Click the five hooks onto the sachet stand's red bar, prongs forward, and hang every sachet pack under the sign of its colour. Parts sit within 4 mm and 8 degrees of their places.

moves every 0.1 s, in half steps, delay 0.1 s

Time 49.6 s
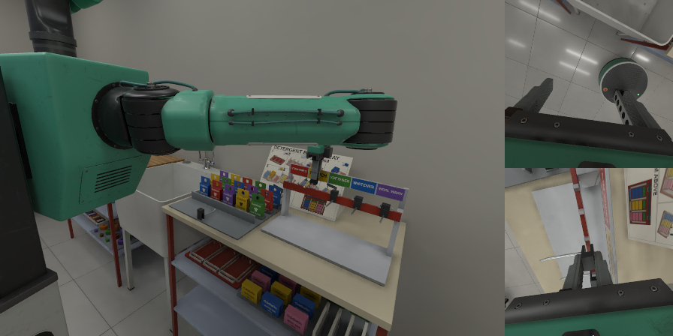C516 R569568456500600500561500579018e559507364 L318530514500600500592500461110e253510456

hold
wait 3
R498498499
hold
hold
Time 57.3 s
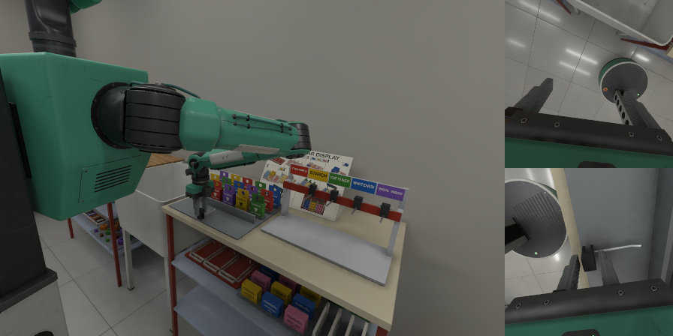C516 R459614463500600500558500582030e538527425 L318530514500600500592500461110e253510456

R502498496500500500470
hold
hold
hold
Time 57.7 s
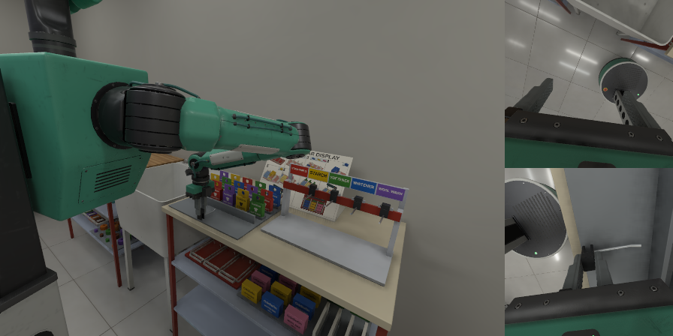C516 R459614463500600500558500582018e538527425 L318530514500600500592500461110e253510456

R499498497
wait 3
R501476498
R504452497
R513426497e514452489
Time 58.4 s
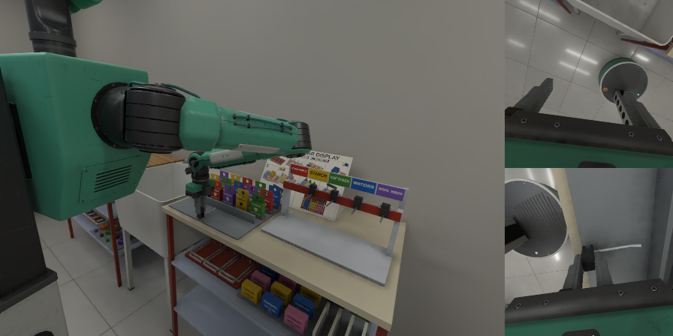C516 R459610463500600500558500582018e538527425 L318530515500600500592500461110e253510456

R523414499e518444482
R537408499500508500500e525440470
R547416500500520500500
R554434501500548500500
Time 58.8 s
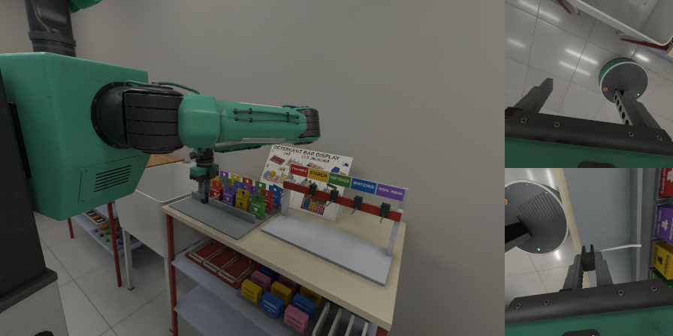C516 R464593463500600500561500579018e542516421 L318530514500600500592500461110e253510456

R558456501500572500500
R561472500500586500500
R564476502500590500500
R564476502500590500500e519488454
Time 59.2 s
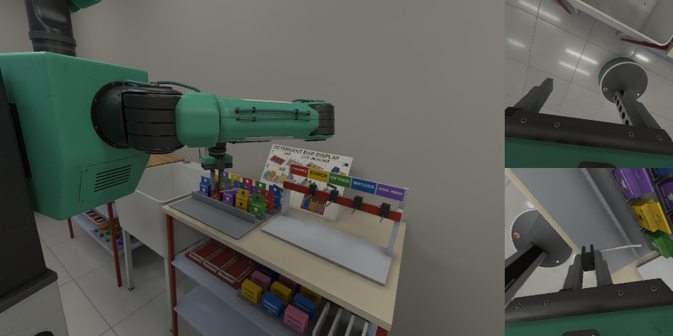C516 R476585464500600500592500538018e549511410 L318530514500600500592500461110e253510456

R564476502500588500500e519486454
R565476500500588500500e517488455
R565478500500588500500
R565478500500590500500
